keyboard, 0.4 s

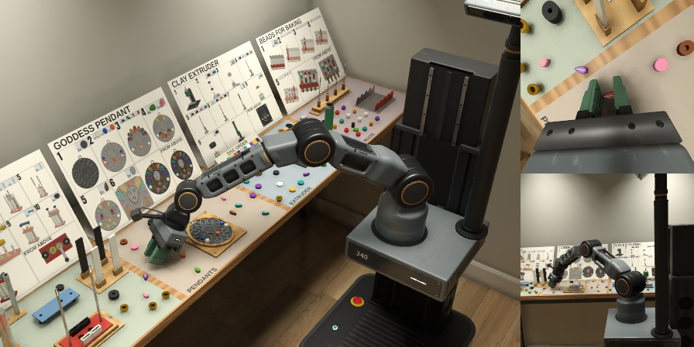R -277 1072 1211, -50 82 -27, -48 -1 88, 21. Base. Camera 1879, 0 56 83, 100 0 0

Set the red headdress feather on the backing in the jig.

> d20 r35 w28 q5 x2
